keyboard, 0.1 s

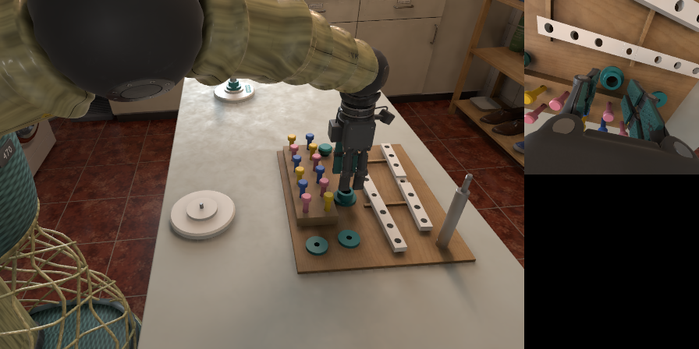R 173 494 625, 0 100 0, 7 0 -100, 47. Base. Camera 573, -2 62 79, 100 2 0

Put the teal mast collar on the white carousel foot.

> f3
